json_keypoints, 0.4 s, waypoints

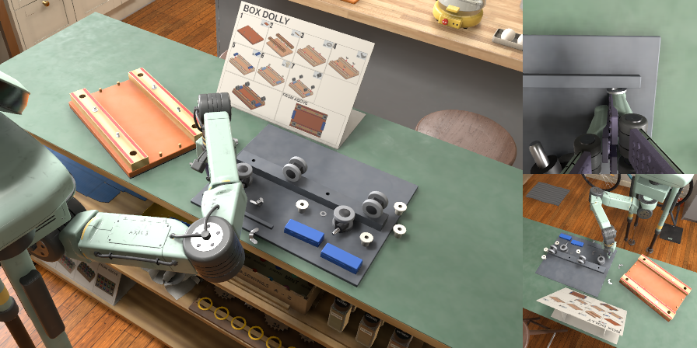R 620 -81 907, 0 0 -100, -14 99 0, 0. Base. Camera -69 -778 1894, 56 45 -69, 65 -76 2
{"arm": {"points": [619.8, -81.5, 1026.9, 621.6, -90.9, 906.9, 618.8, -71.1, 906.9]}, "base": [0.0, 0.0, 0.000]}

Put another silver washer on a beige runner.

{"arm": {"points": [616.0, -82.5, 1032.0, 617.9, -92.1, 911.9, 615.2, -71.8, 912.0]}, "base": [-0.2, 0.6, 0.000]}
